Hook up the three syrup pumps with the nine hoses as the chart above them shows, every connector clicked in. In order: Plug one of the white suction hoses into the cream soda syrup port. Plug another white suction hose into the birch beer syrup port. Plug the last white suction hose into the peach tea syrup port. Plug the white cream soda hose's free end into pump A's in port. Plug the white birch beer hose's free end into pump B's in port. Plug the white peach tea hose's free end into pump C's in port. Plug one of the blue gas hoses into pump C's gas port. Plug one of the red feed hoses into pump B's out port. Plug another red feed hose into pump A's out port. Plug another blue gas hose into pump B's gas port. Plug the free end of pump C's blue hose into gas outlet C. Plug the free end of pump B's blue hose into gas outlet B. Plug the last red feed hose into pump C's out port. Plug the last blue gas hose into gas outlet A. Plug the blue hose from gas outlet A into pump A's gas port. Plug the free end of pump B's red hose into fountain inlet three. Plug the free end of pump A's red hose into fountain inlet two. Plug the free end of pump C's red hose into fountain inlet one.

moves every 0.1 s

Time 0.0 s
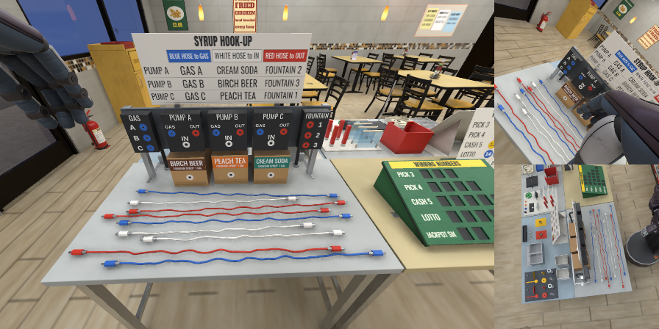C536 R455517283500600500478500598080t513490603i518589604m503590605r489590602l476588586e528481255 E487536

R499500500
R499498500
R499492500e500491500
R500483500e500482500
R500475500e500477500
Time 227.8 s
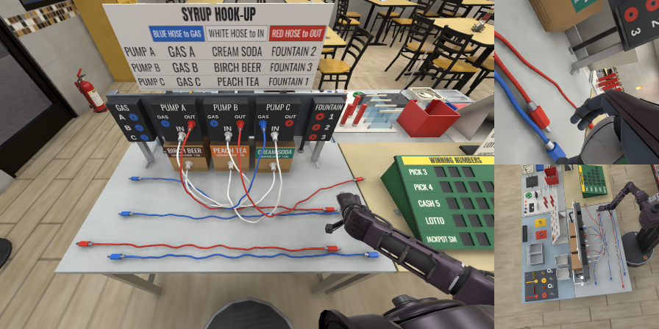C549 R587651330539591516500483599044t513511604i520567605m505567605r492534555l482533550e606591247 E491549

Re496508493
hold
R499500500
hold
Rt500503500i500498500m500498500
R501506500500499500500t500505500i500495500m500495500
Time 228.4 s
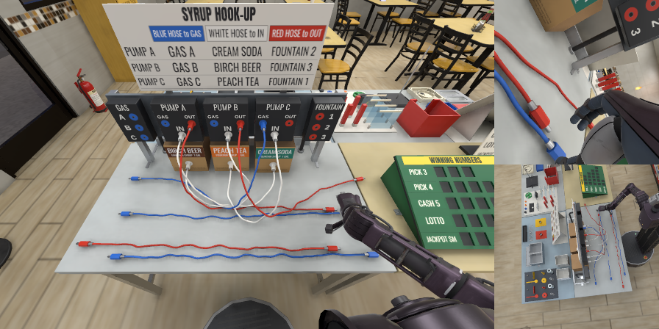C549 R588651330539591516500483599041t513512604i520566605m505566605r492534555l482533550e605593246 E491549

R505514501500498500500
R507519502500497500500t500504500i500495500m500496500
R507519503t500503500i500495500m500496500
R505516503t500503500i500495500m500496500
R504513502500499500500t500503500i500495500m500496500
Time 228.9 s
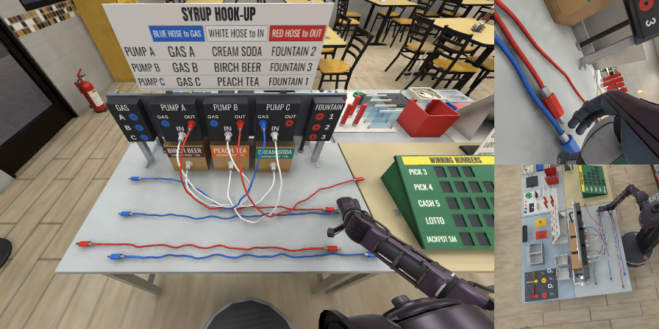C549 R591660332538591517497483598028t513518604i520558605m505559605r492534555l482533550e603596245 E491549

R502508501t499503500i500495500m500496500
Rt499503500i500495500m500496500
Rt501498500i500495500m500496500
Ri500495500m500496500
Rt501497501i500495500m500496500
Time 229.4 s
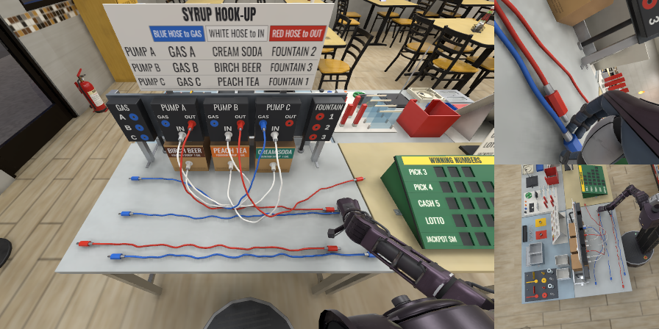C549 R591661332538591518496483598020t512520604i520551605m505553605r492534555l482533550e602597246 E491549

R500501500i500495500m500495500
Rt501498501i500495500m500495500
Ri500495500m500495500
Ri500495500m500495500
Rt501501500m500499500
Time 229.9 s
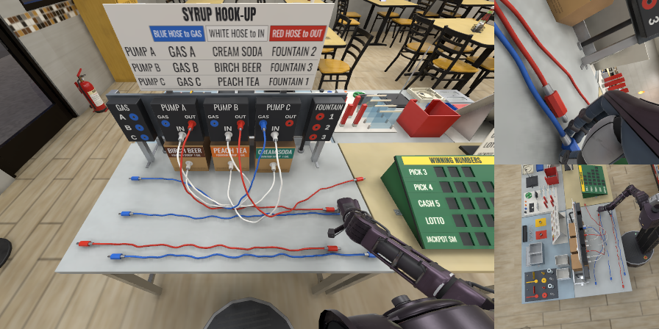C549 R591661332538591518496483598013t512519604i520544606m505547606r492534555l482533550e602597246 E491549

R500500500t501507499i499497498m500498498l500500499
R500494499t502515497i498495497m500495497r500500498l501500498
R500486500t502519495i498493496m499493496
R499478500t501512497i498495498m499496498r500500498l501500498
R498476500r500500498l501500498
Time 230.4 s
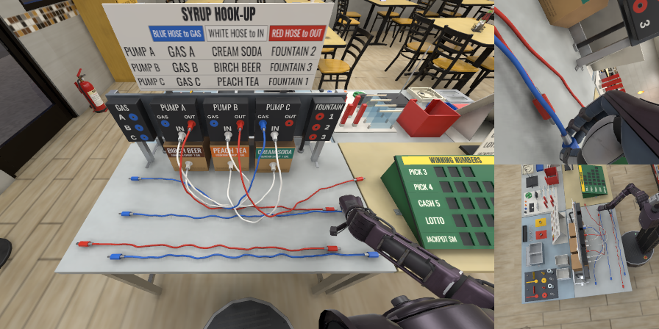C549 R591655332538591518496483598011t512522604i520544605m504547605r492534553l483533548e604594246 E491549

R499484500m500495498r500500498
Ri499493497r500500498l500500498
hold
Rr500500498l500500498
hold
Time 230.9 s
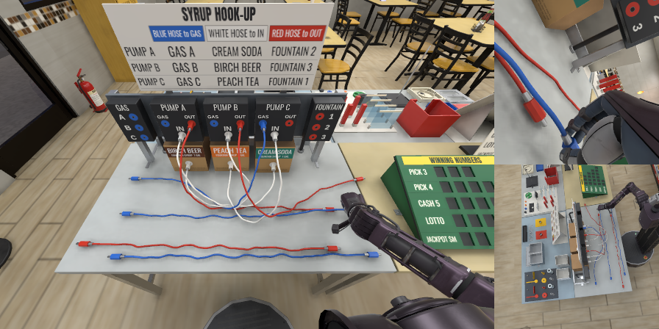C549 R592653332538591517496483598011t512522604i520544605m505547605r492534550l482533545e606591246 E491549

Ri498495498r500500498l500501498
R496491497500498500500
R493479493501495500500
R481479480501488500500r500501499l500501499e516470492
R468489466501481501500e514472484
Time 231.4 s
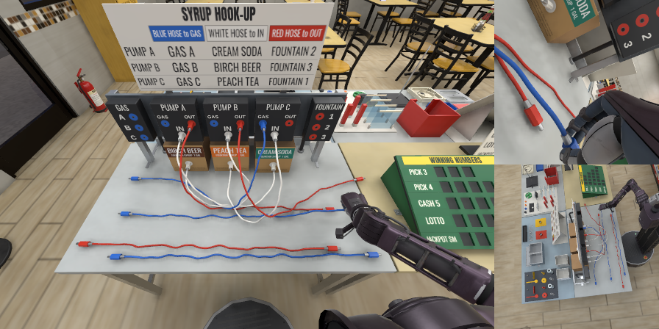C549 R586646327536591523485482597011t512522604i520544605m505547605r492534548l482534543e610584244 E491549

R457499456502476502500t501514496i499493497r500501499e509480477
R453503452502475502500t501515496i498492497m500494497l500501500
R450504454502475502500t501516495m500493496r500501499
R447504458501475502500
R443503468501476502500
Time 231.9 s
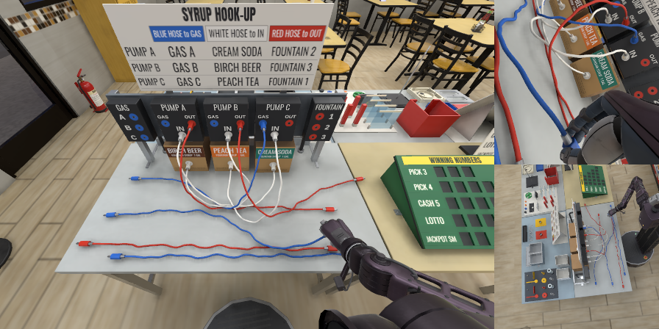C549 R562647305520590538446478581010t512522604i519544605m505547604r492536547l482535543e611580233 E491549

R438503478501476502500
R434502487502477502500
R434501494501479502500
R433500498501480502500
R432500499501480502500
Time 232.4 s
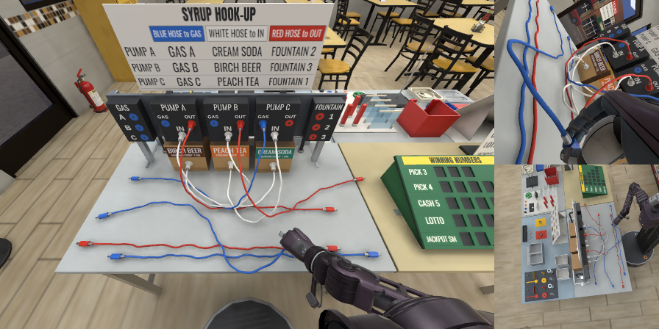C549 R532648300504590544423474559010t512522604i519544605m505547604r492536547l482535543e605593238 E491549

R431500499501481502500
R432500499501482502500
R432500500501483501500
R431500500501484501500e460530536
R431500500501485502500
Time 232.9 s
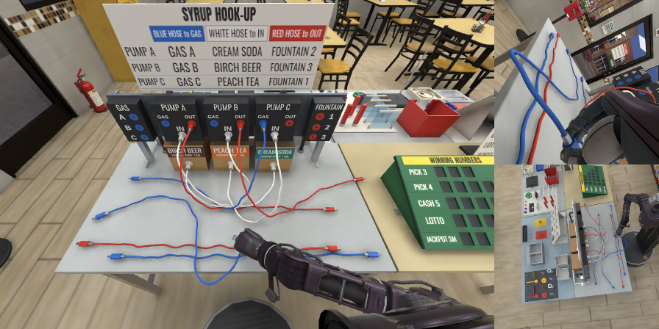C549 R495648300487588545409471531010t512522604i519544605m505547604r492536547l482535543e588611253 E491549

R432500499500485502500
R431500499500486501500
R431500499501487501500
R432500499501488501500
R431499499501489501500
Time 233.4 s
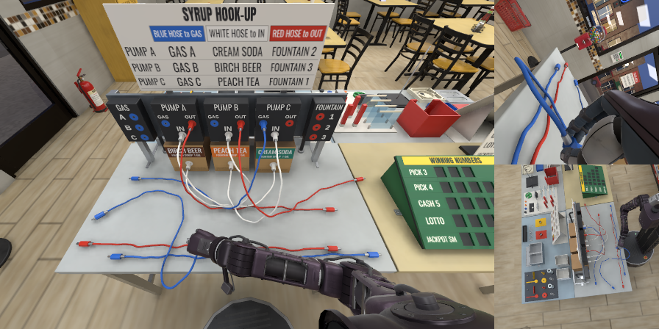C549 R461648299476588542405469510010t512522604i519544605m505547604r492536547l482535543e562621267 E491549

R432495500501489501500
R433490500500489501500
R446474503500490501500
R465455507501491501500
R484440509501492501500t501515496m499494497
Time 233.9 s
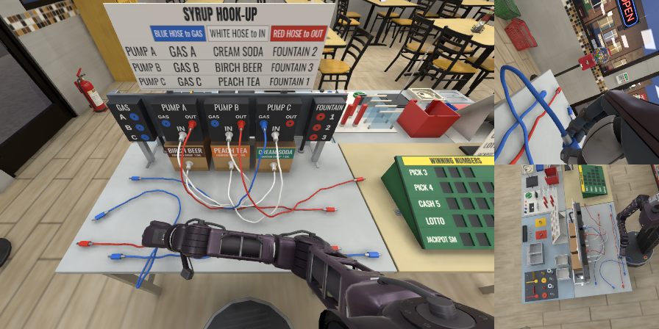C549 R437638300468587538405468495010t512523604i519544605m505547604r492536547l482535543e538617281 E491549

R499436510500494501500t500510498i499494498m499496499e495471539
R507435510500495501500m500495498
R509434511501496501500t501513497i499493497m500494498
R513437514501497501500t502515496m500493497
R517440519500498500500t502516495i498493496m499492496
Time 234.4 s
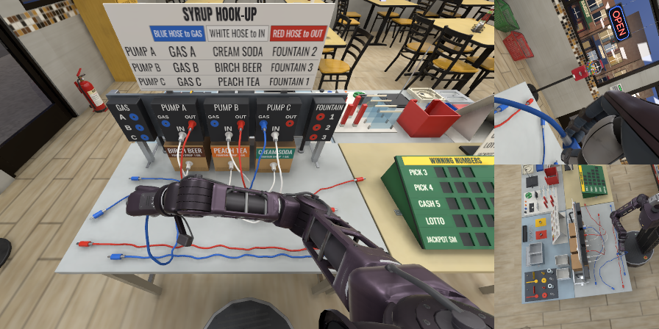C549 R440602307463586537407466486010t510522604i520544605m505547605r492536547l482535543e537602299 E491549

R526452529500499500500i498493497
R535467539t503518495i498491497m500490496
R541482545t503517495
R543491548500501500500t502513497i498492497m500492497
R542498550500502500500t502515496m498491496
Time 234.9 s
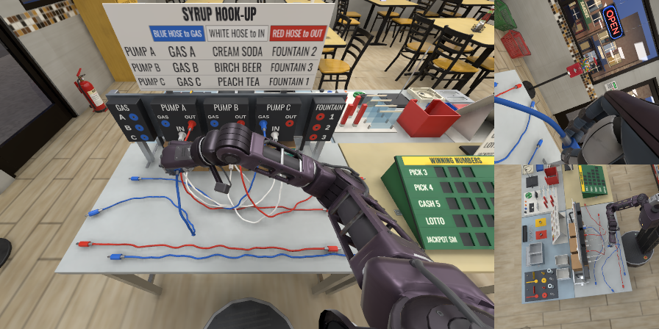C549 R459590328463586537407466486010t510522604i520543605m506547606r492536547l482535543e553588307 E491549

R540501552500503500500t503517495i498492497m498490495
R534505555500504500500t503519495
R527509557500504500500i498491497
R516514558501505500500m500491496
R507516557501505500500t503519494
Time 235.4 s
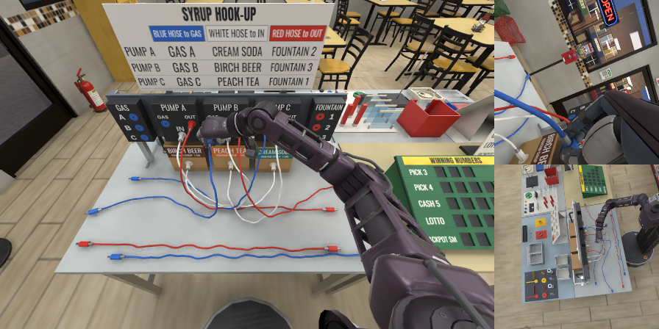C549 R473594357465585539406465492009t510522604i521542606m505547606r492536547l482535543e562583307 E491549

R501513549501505500500
R499508540
R498503525
Rt505519494
R499499500500501499500t505518495m499490495
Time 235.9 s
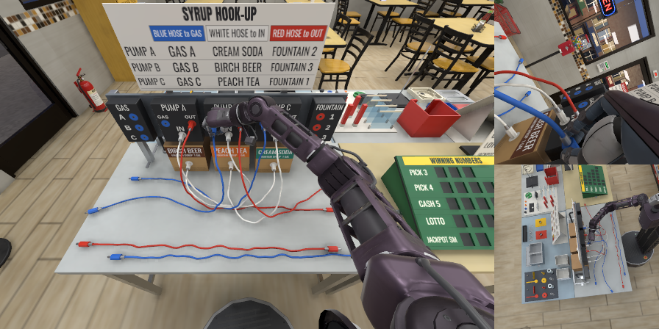C549 R473597371466585540406465495009t510523604i521542606m505547606r492536547l482535543e554582310 E491549

Rt504513496i497494497m499492496
hold
hold
Rm500494497
hold
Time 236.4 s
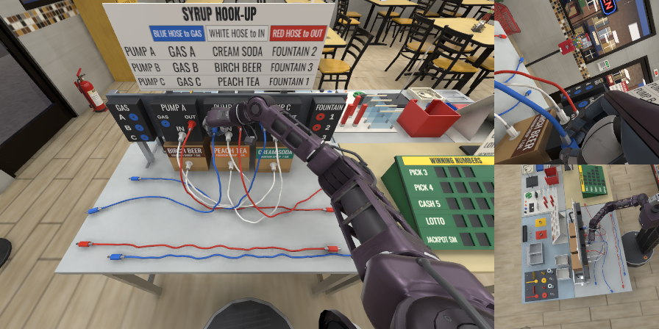C549 R474597371467585540406466496010t512522604i521543605m505546605r492536547l482535543e554581310 E491549

hold
R497499500501500500500
R495498501503501500500
R495498503503501500500
R497498503
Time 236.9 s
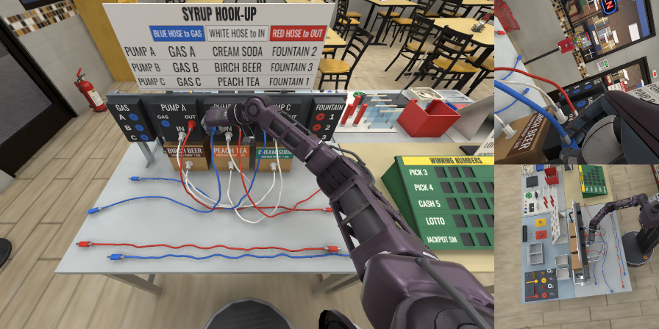C549 R472597372468584543406466496010t512522604i521543605m505546605r492536547l482535543e553581310 E491549

R499499504
R500499504
R499499506
R499499507
R500500506
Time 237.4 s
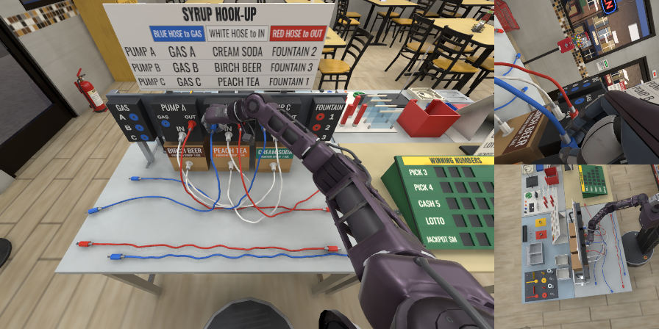C549 R472597375467584543406466496010t513522604i521544606m505546605r492536547l482535543e551580311 E491549

Rt501516496i497491497m500493497
Rt501517495i497490496m499492496
Rt501518495i496489496m499491496
Ri496489495m499491495
R500500503501500500500t501522492i496486494m500489494
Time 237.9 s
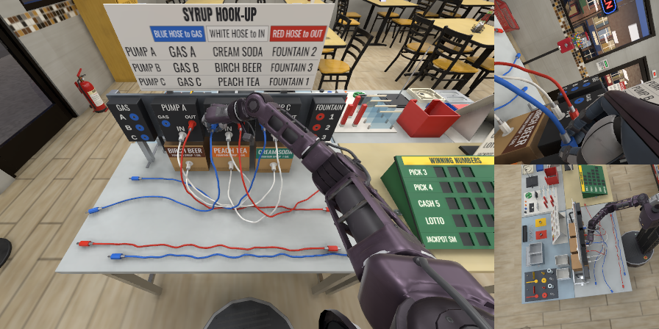C549 R472597376467584543406466495009t513523604i520544606m505546605r492536547l482535543e551580312 E491549

R501501504501498500500t502529488i495482491m499485492
R502501505500496500500t502531487m498485492
R501500506500496500500t501532486i492484492
R500500507501497500500t503532486
R501501509502498500500
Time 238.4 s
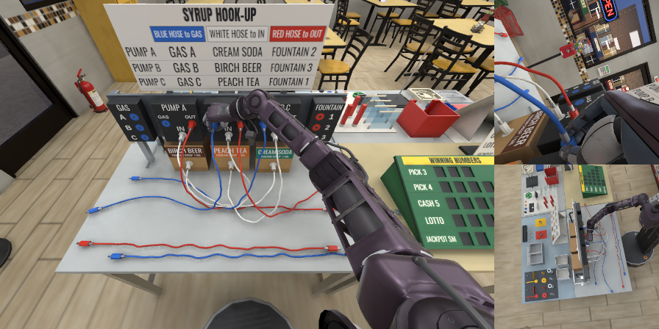C548 R473597377465584541407466490009t514524604i520545606m506546605r492536547l482535543e549580313 E491549

R502502510502498500500t502530487i495481491m498485491
R503502512501498500500
R503502513501499500500
R503503513501499499500t501529487i495480491
R503503514
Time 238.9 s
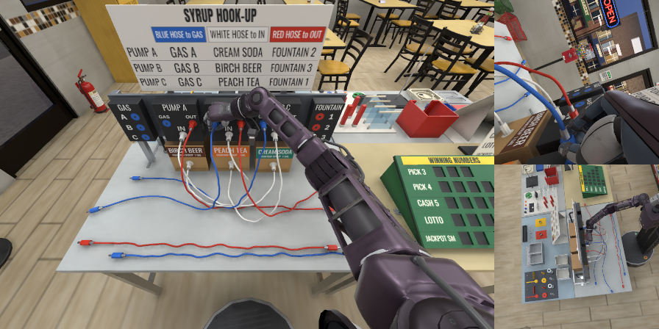C548 R473597379463584540407466485008t516526604i521547607m504546606r492536547l482535543e547579315 E491549

R503503514502499500500
R503503512
R502503508501503500500
R500502503500506500500
R500502501499505500500
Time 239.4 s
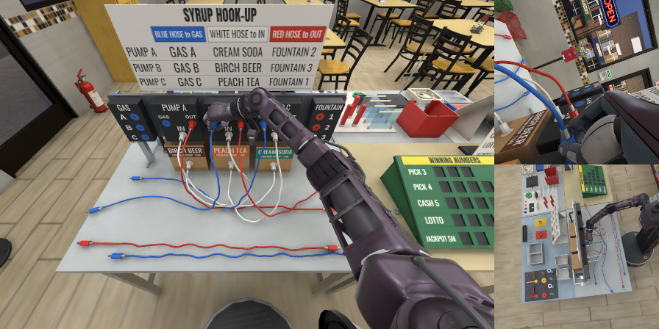C548 R473596378463583542407466486008t516526604i521547607m504547606r492536547l482535543e547579313 E491549

R499501500499504500500
hold
hold
R500501501t502529487
R500501500502499500500
R501502500503497500500
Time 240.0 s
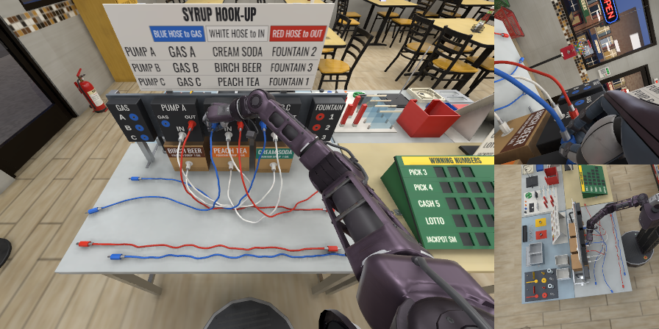C549 R473597377464583542407466488008t515526604i520547607m504547606r492536547l482535543e549580312 E491549

R501502502503497499500
R501501505
R502501507
R502502509501499500500
R503502511501498500500
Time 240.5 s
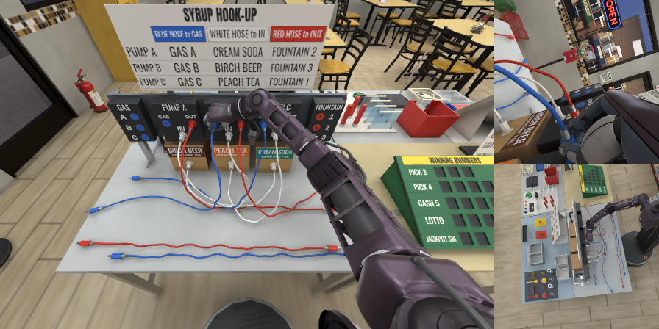C548 R473597378463582543407467483008t516526604i521547607m504547606r492536547l482535543e548580313 E491549

R503502513501499500500
R503503515501499500500
R503503516502500500500
R504504516502500500500
R504504516502500500500
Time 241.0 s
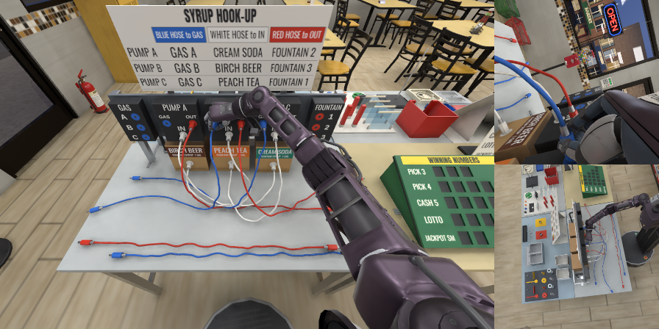C548 R473597380460582542408466478008t519528603i522550608m504547606r492536547l482535543e545578315 E491549

R504504516501500500500
R504504515502500499500
R502504510501503499500
R500504505500506500500
R500503503499506500500
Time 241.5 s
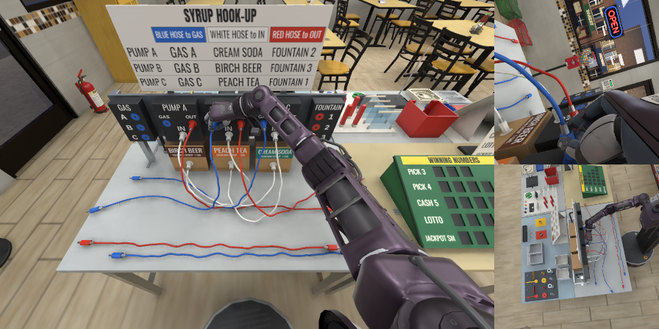C548 R474597380460581542408466478007t520530603i523552608m504548606r492536547l482535543e545578315 E491549

R499503502499505500500
R499502502
hold
hold
Rt499520491i495482493m501486493
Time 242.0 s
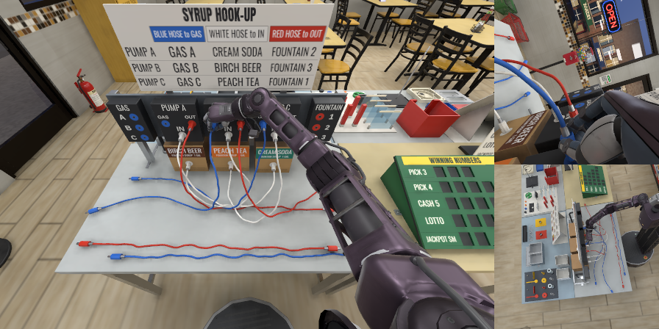C549 R473596378461582542408466481007t518529603i522550608m504548606r492536547l482535543e547579313 E491549

Rt500507498i498494499m501495498
Rt500499500i500501500m499501500
Rt500498500i499504500m498503500
Rt499496500i500505500m499505500
Rt496489500i497514497m499512499r500500501l500498502
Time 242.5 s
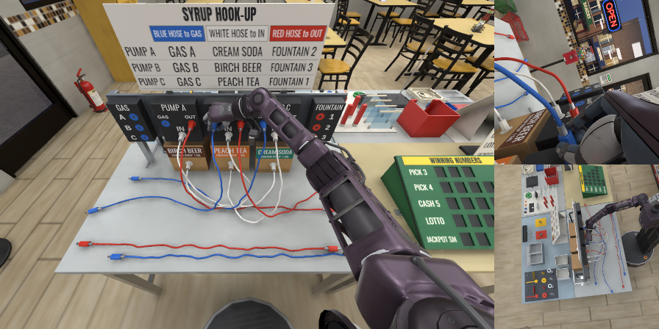C549 R473597379462582543408466482017t519523604i521553608m504552606r492536547l482535543e547579312 E491549

Rt494489500i498511496m500509499r500498505l500499502
Rt495493500i499510497m501506499r500499504l500498504
Rt497501501i500500499m501501500
Rm501500500r500500502l500500502
Rt500504500i500496500l501500501
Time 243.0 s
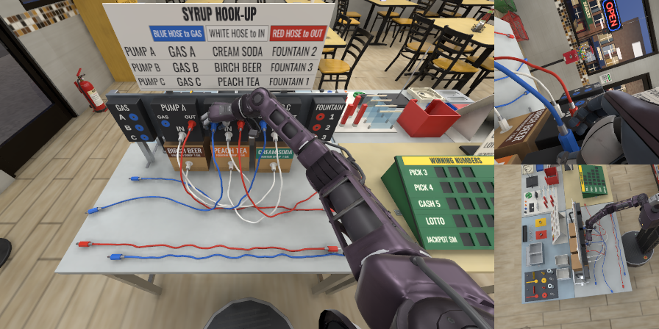C549 R473597379462582543408466482031t513517605i520562605m505560605r492535552l482533547e547579312 E491549

Rt500502500l501500501
Rr500499502l501499502
Rr500500502
hold
R499500497498504500500r500500501l500500501
R498501495495509500500
R498501494493512500500
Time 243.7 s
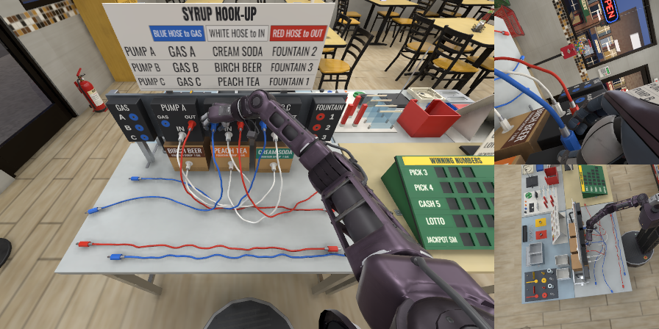C549 R473597378465584542407466491028t513519605i520560605m505560605r492534555l482532550e549580312 E491549

R498501494494511500500e509500499
R499500496496507500500e507498500
hold
R499499498
hold
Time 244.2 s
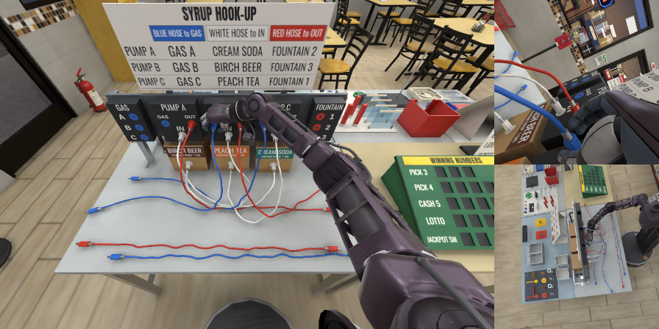C549 R473598377468586541406465501028t513519605i520560605m505560605r492534555l482532550e551580311 E491549

hold
R499500499501500500500t500506500i500496500m500495500
R500501499502500500500
Rt500506500i500496500m500495500
Rt500505500i500496500m500495500
R499499499t500505500i500496500m500495500
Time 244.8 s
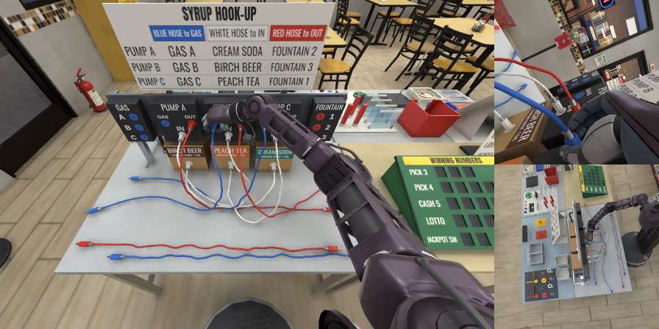C549 R474598377468585542406465500017t513525605i520555605m505554606r492534555l482532550e552580311 E491549

Rt499500500i500496500m500499500
Ri500495500
Ri500495500
Rt500503499i500498500m500498499
Rt501509498i499499499m500496499
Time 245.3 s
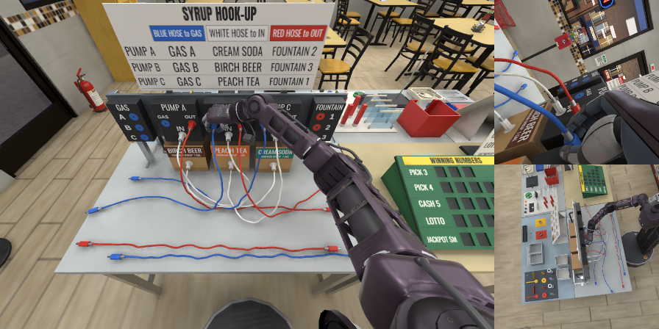C549 R474598377468585542406465500014t513525605i520550606m505553606r492534555l482532550e552580311 E491549

Rt501514496i499497498m500494498r500500498l500500498
Rt501515496i499495498l501500498
Ri499494498m500493497r500500497l501500498
R499500498l501500498
Rm499492497r499500498l500500498
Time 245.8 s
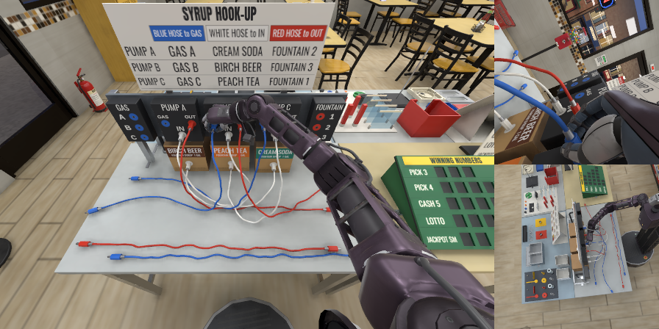C549 R474598376468585542406465500012t513527605i520550605m506553606r492534552l483532547e552580311 E491549

Rr499500498l500500498
hold
Rr500500498l500500498
hold
R500499499499499499500t502519493i498491497m500489495r500501498l500501499
R500498499497497499500t503526489i498488496m500486493
R501497500496496500500t504528487i498488495m499485492l500501499
